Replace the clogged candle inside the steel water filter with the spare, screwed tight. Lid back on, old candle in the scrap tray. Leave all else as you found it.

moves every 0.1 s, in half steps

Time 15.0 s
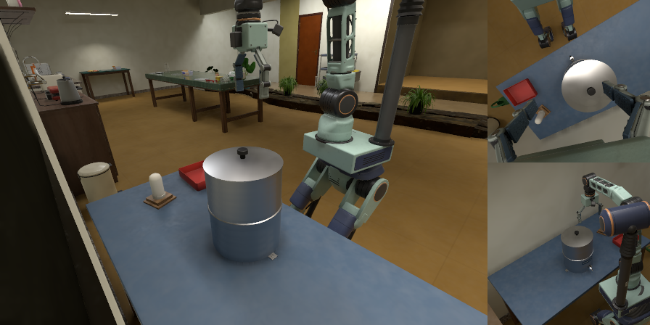C527 R506534428499600500547500412138e579466476

hold
B501498503
B504492510
B509484520
B513476529
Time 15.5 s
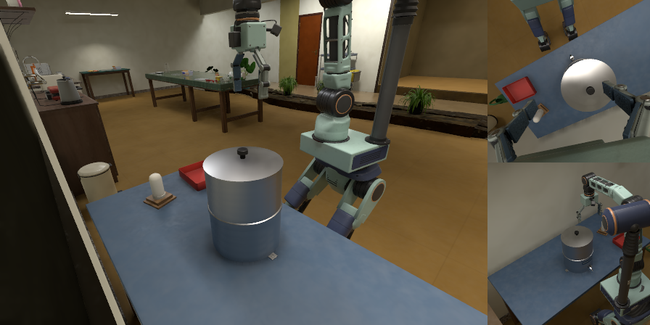C527 R504534427499600500551500414138e576466478

B516471536
B517469539
B517469539
B516472535
B513477529
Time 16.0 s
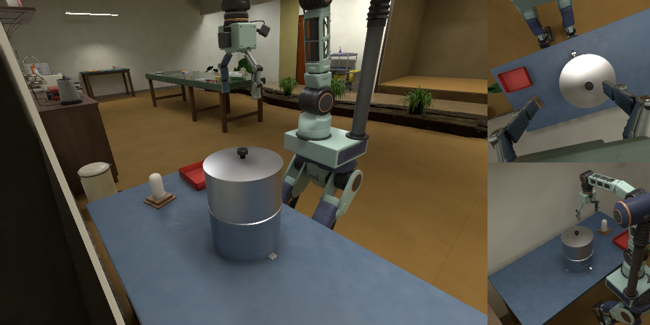C527 R497534424499600500562500422138e562466484

B509484522
B505491512
hold
hold
hold
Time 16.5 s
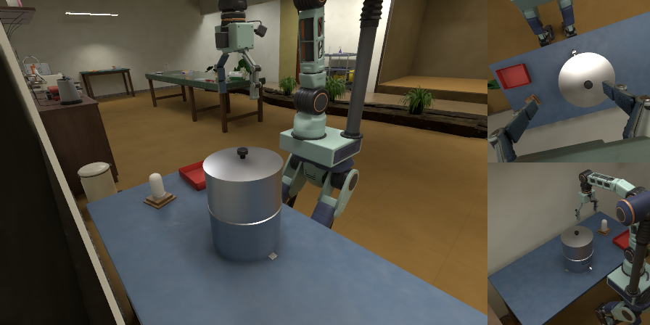C527 R496534423500600500564500423138e557466486

hold
hold
R494506481500500500460
R488514458500500500460
R484532435501500498460
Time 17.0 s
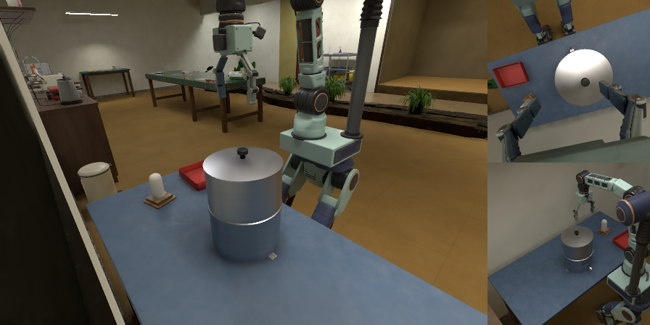C527 R495537417500600500564500423122e554466483

R487546426500500500460
R504562432500500500460
R519570451500500500461
R526560473
R522542489
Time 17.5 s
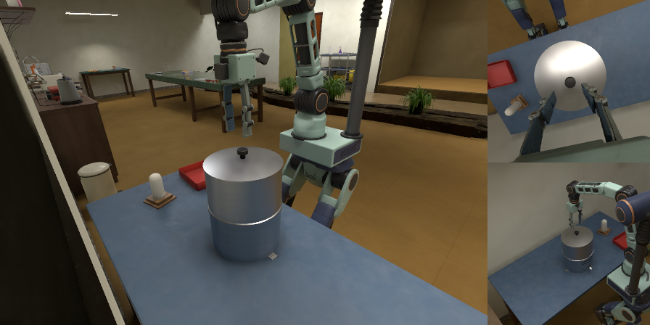C527 R497552404501600501564500423062e546470475

R513522498
hold
hold
hold
R502518501
R502536501
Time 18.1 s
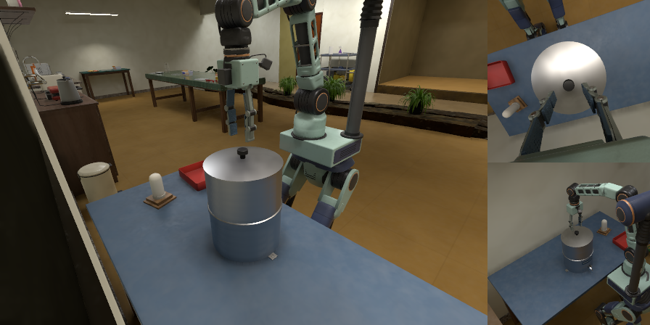C527 R498555404500600500564500423062e546469475

R502548501
R502548501
R502540501
R500528500499500502460
R500516500499500502460
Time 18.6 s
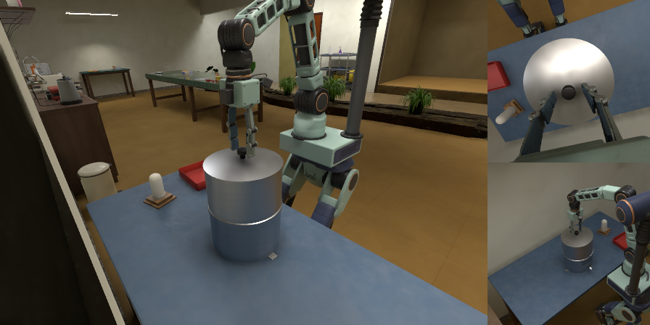C527 R499566404500600500564500423062e545470473

R500506500500500500460
hold
hold
hold
hold
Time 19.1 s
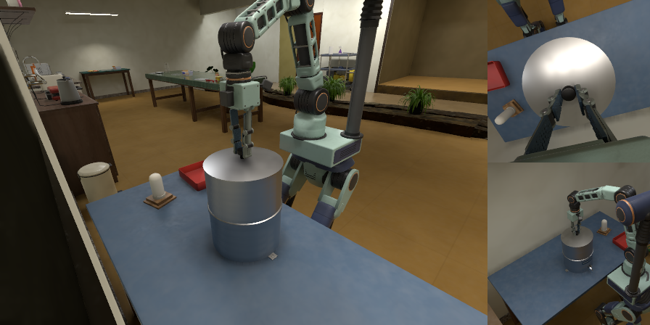C527 R499567404500600500564500423031e544470473

hold
R500474500
R502450496
R514438487
R529444470
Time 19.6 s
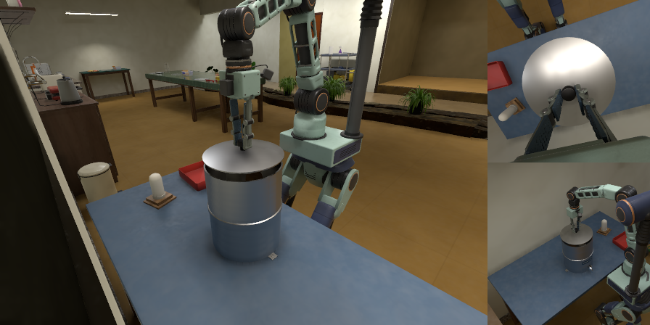C527 R500559403500600500564500423030e546470474

R552466444
R570488422
R584500409
R587500408
R586500410
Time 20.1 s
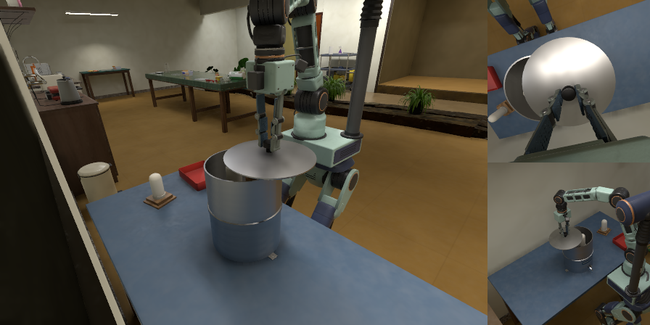C527 R519555383500600501564501423030e546473464

R586500410
R586500410
R587504408
R582522412
R576544420
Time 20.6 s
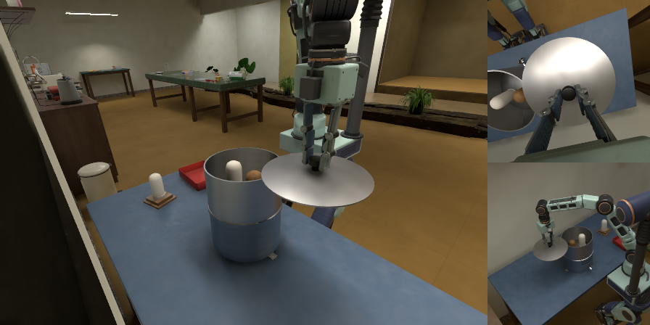C527 R541557358500600501564500423030e548482445

R556576441
R536602462
R516618483e490528472
R504624497e485526476
R498624504e485526476
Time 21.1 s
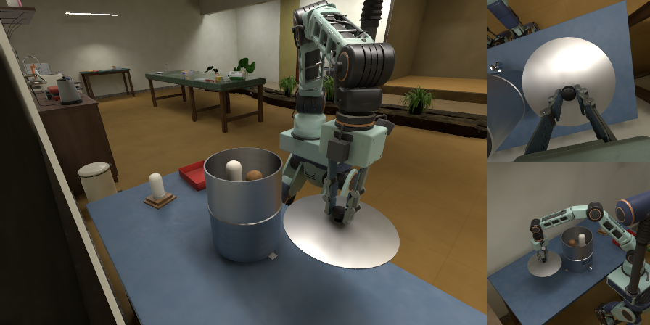C527 R551584349501600500564500423030e548491433

R495624504499500502500e488532471
R498626504
R499626502
R499624502
R499616502
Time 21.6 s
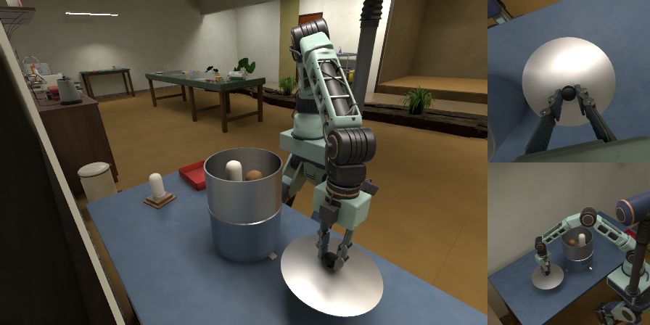C527 R550615349500600500564500423030e546503424

R499594502
R499572502
R502546501
R502530501
R500512500
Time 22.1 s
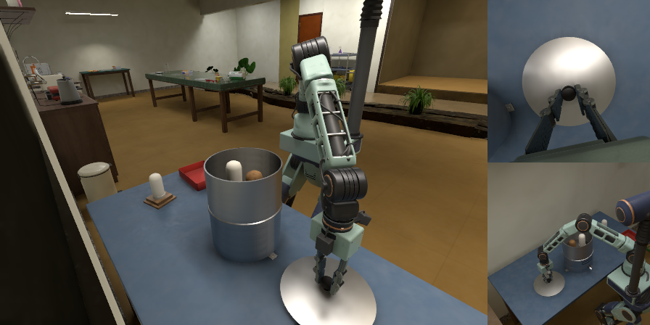C527 R550636349500600500564500423031e546512418

hold
R499508502
hold
R499510502500500500531
hold
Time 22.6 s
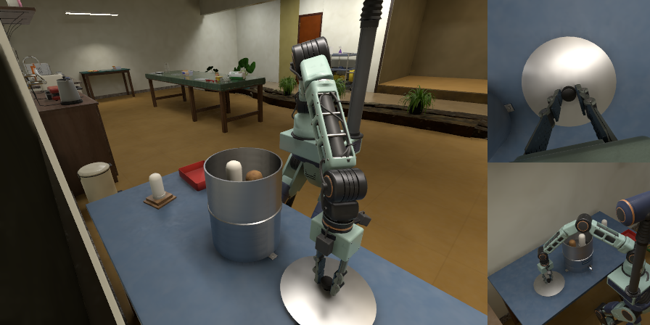C527 R550637349500600500564500423038e546512418

hold
hold
R500498500
hold
R500494500
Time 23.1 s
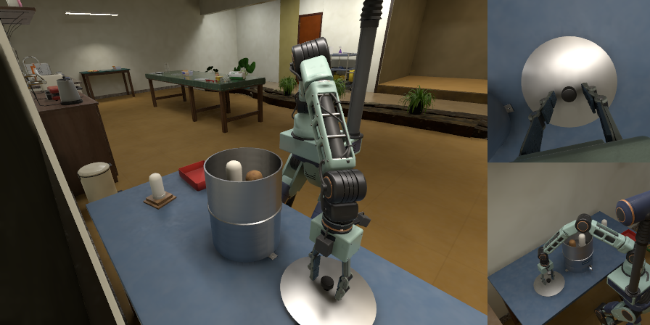C527 R550637349500600500564500423062e546513417

R500474500
R497450501500502500500
R493418505500516500500
R489398512501536498500
R481386519500558500500e506434548
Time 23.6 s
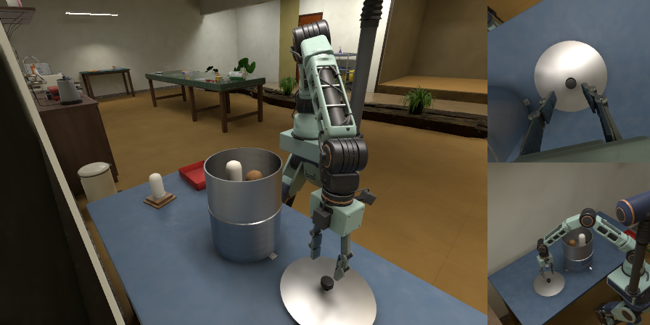C527 R548617351500600499549499413062e547502424

R475386525502574501500
R474386527502580501500
R474388527500580500500
R473390526500582500500
R472388528503584499500
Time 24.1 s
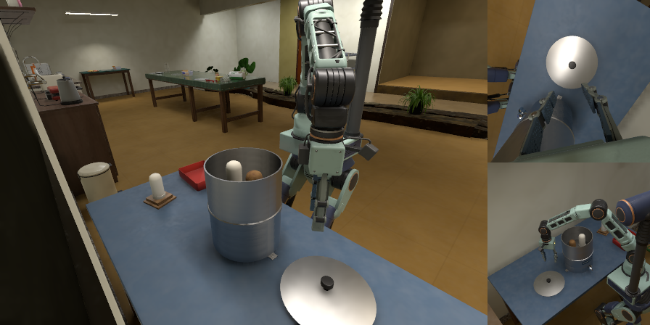C527 R541587359500600499476499403062e551486439

R469392533503584499500
R461402540502586501500
R447424554500590500500
R436450566500588500500
R425474578502586501500
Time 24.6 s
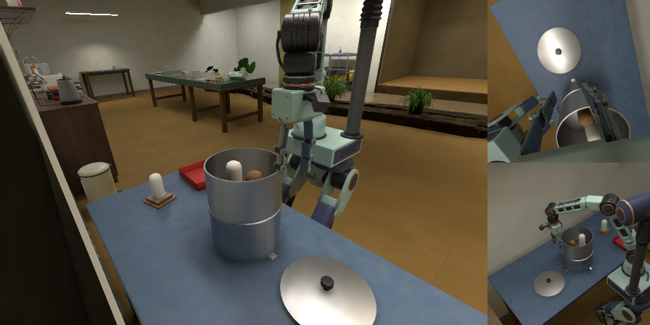C527 R528566373500600499413500451062e555476452

R420490584502584501500
R418500588502582501500
R418500588502582501500
R420500584502580501500
R424500580502576501500
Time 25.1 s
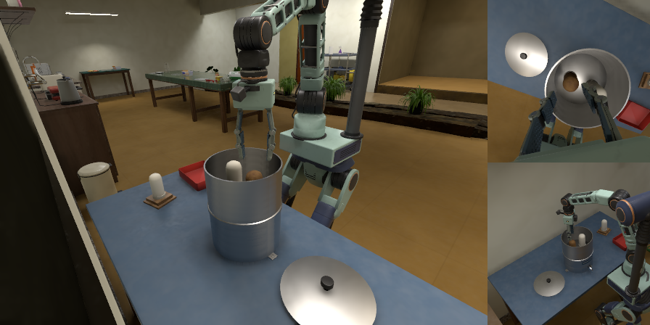C527 R506566396500600500403500526062e554471464

R443500561500558500500
R463500541500538500500
R480500521502520501500
hold
hold
